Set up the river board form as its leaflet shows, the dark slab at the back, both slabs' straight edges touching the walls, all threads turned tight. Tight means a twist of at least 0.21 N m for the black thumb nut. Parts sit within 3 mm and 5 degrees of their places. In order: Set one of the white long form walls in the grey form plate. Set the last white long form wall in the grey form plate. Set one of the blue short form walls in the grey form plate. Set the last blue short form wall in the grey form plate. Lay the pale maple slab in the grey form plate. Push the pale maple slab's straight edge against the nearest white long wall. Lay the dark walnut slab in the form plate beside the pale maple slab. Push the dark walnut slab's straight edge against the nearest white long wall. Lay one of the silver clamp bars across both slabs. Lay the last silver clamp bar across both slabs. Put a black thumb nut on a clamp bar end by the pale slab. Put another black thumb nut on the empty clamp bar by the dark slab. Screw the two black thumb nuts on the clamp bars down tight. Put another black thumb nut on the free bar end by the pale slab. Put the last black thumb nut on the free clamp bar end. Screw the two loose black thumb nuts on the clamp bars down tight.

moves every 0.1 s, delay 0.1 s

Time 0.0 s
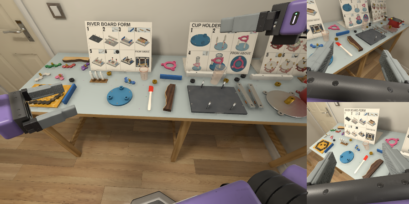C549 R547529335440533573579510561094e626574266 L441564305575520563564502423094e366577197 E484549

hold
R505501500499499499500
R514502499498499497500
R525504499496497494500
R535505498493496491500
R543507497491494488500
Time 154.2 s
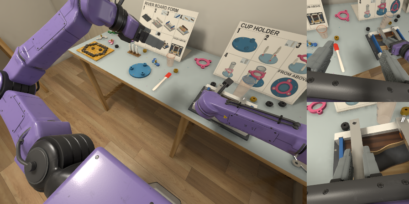C552 R572618349549555567581500441023e598567251 L499558365573557537545500411094e394569312 E534552

hold
R500501499
hold
hold
hold
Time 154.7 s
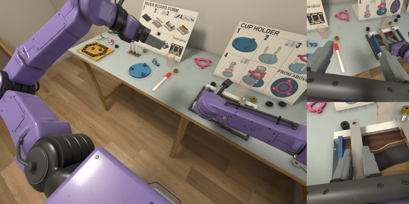C552 R572619349549555567581500441023e598568251 L499558365573557537545500411094e394569312 E534552

R500504500
R500507500
R500510500
R500510500
R500509500
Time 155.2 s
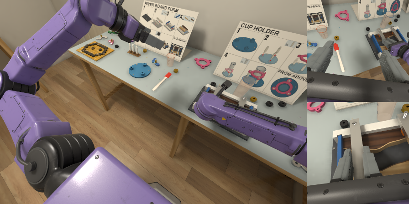C552 R572621349549555567581500441023e598569251 L499558365573557537545500411094e394569312 E534552

R500508499
hold
hold
R500501500
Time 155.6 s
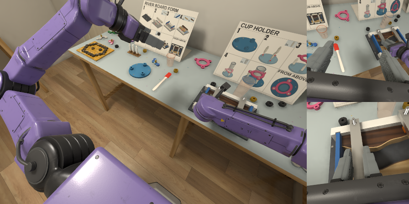C552 R572624349549555567581501441023e598570251 L499558365573557537545500411094e394569312 E534552

hold
R500501500
hold
R500501500500500500513
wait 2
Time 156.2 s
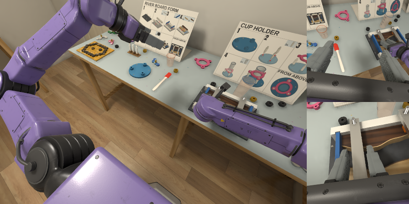C551 R572624349549555567581500441036e598570251 L499558365573557537545500411094e394569312 E534552

hold
R500498500
R500492500
R500483500
R500471500
R500462500
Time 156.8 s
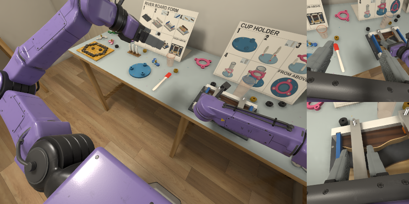C552 R572622349549555567581500441036e598569251 L499558365573557537545500411094e394569312 E534552

R500452499
R500444500
R500443500
R500447500
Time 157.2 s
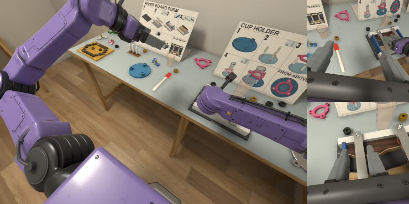C552 R572610349549555567581501441036e599563250 L499558365573557537545500411094e394569312 E534552

R500462500
hold
hold
hold
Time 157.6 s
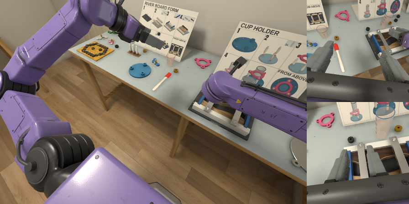C551 R572597349549555567581500441036e599556248 L499558365573557537545500411094e394569312 E534552

hold
hold
B500500501
B500500508
B500500522
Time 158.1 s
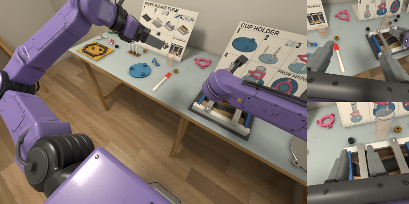C552 R572596349549555567581501441036e598556248 L499558365573557537545500411094e394569312 E534552

R499500500 L499500500 B500500539
L497500500 B500500554
R497499501 B500500565
L497500500 B500500573
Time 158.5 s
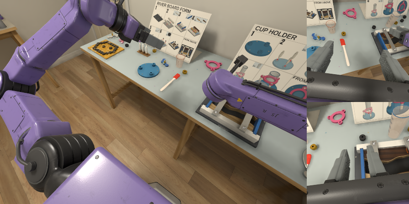C551 R571596349549555567581501441036e598556248 L499558365573557537545500411094e394569312 E534552

B500500577
R499500500 B500500576
B500500572
B500500563
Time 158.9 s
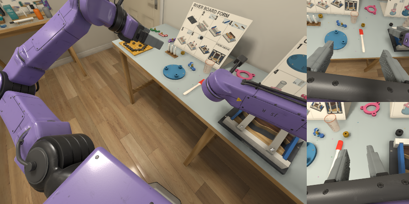C552 R571596349549555567581501441036e598556248 L499558365573557537545500411094e394569312 E534552

R501500499 B500500552
B500500538
L503499499 B500500522
R502500499 B503500507
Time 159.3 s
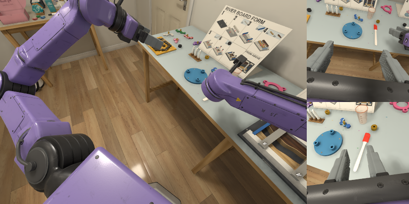C552 R571596349549555567581500441036e598556248 L499558365574557537545500411094e394569312 E534552

R503500499 L504500499 B514500499
B529500498
B544500499
B555500499
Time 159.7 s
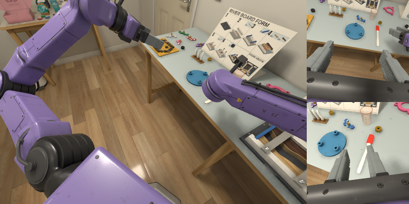C551 R572595350549555568581501441036e599556250 L499557365574556537545500411094e395569314 E534552

L502502504 B562500499
B564500500
B561500500
B554500500
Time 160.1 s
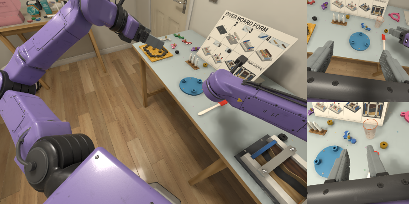C552 R572596349549555567581500441036e598556248 L499558365573557537545500411094e394569312 E534552

B543500500
B528500500
B512500498
B502500491
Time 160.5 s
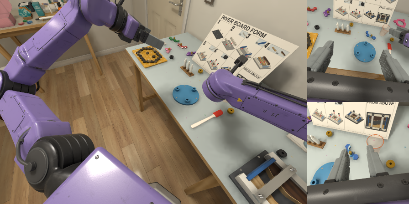C552 R572597349549556567581501441036e598556247 L499559365573557537545500411094e393569311 E534552

B499500477
R500498497 L500499498 B499500461
L504501502 B500500446
R504502500 L505501502 B500500435
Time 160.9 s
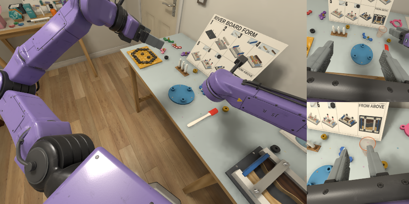C551 R572596349549555567581500441036e599556249 L499558365574557537545500411094e395569313 E534552

R502500499 B500500426
R501499498 L501499498 B500500422
B500500422
B500500426
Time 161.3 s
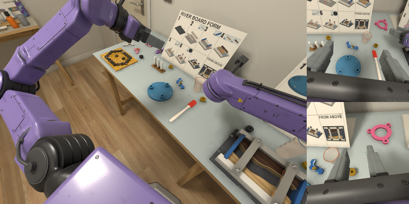C551 R572596349549555567581501441036e599556248 L500558365573557537545500411094e394569312 E534552

B500500433
B500500443
B500500456
R498499500 B500500471
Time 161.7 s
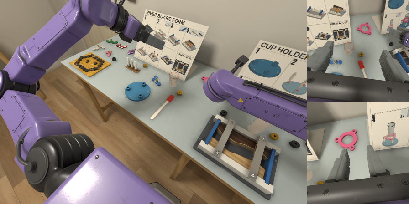C552 R572596349549555567581501441036e599556248 L500558365573557537545500411094e394569312 E534552

L498500500 B500500487
R497500501 L497500501
hold
hold
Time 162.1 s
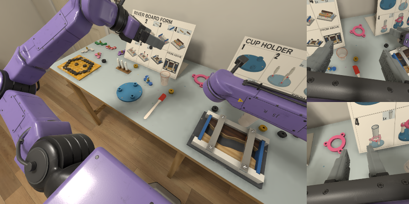C552 R572596349549555567581501441036e599556248 L499558365573557537545500411094e394569312 E534552

hold
R501500500
hold
hold
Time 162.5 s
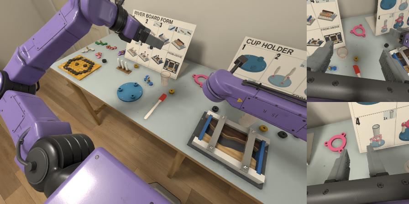C551 R572596349549555567581501441036e598556248 L499558365573557537545500411094e394569312 E534552

hold
hold
L500500499
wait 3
R514501492497498502512
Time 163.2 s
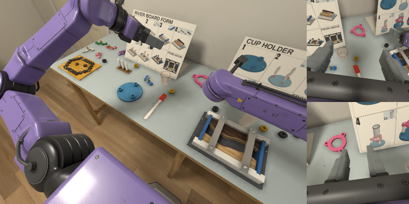C552 R572596349549555567581501441036e599556248 L499558365573557537545500411094e394569312 E534552

R528503484494495504500
R544505474489491507500
R553506468486488509500
R555507466483486510500
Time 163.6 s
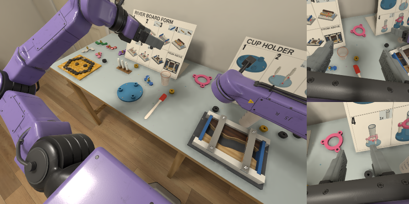C552 R578597346545560566583500444048e604557243 L499558365574557537545500411094e394569312 E534552

R553506467482485510500
R549506468481484510500
R547505469480484510500
R546505469479484509500
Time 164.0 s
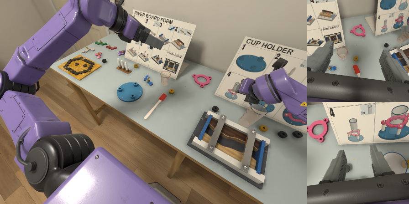C551 R593599336529575560590500457048e615560228 L499558365573557537545500411094e394569312 E534552

R545505470479484508500
R544505470479484507500
R544504470479484506500
R545503469478484505500
